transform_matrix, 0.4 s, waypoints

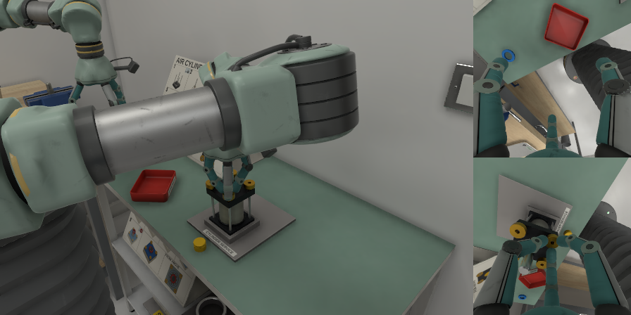R 479 -126 142, 0 1 -100, -98 20 0, 16, tips 0 -16 146, 14 9 146, -13 6 145. L 410 254 224, 0 0 -100, 0 -100 0, 142, tips 0 82 147, 71 -41 147, -71 -41 147. Base. Camera 81 -571 566, 60 63 -50, 71 -70 -3
right matrix: -0.204 -0.979 -0.002 0.479 -0.979 0.204 0.007 -0.126 -0.007 0.003 -1.000 0.142; gripper: 0.016; thumb: 0.000 -0.016 0.146; index: 0.014 0.009 0.146; middle: -0.013 0.006 0.145
left matrix: 1.000 0.000 -0.001 0.410 0.000 -1.000 0.000 0.254 -0.001 0.000 -1.000 0.224; gripper: 0.142; thumb: 0.000 0.082 0.147; index: 0.071 -0.041 0.147; middle: -0.071 -0.041 0.147
base: 0.000 0.000 0.000

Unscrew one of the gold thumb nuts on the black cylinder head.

right matrix: 0.165 -0.986 -0.004 0.478 -0.986 -0.165 0.001 -0.127 -0.002 0.004 -1.000 0.146; gripper: 0.019; thumb: 0.000 -0.016 0.147; index: 0.015 0.007 0.147; middle: -0.016 0.010 0.148
left matrix: 1.000 0.000 -0.002 0.411 0.000 -1.000 0.001 0.254 -0.002 -0.001 -1.000 0.223
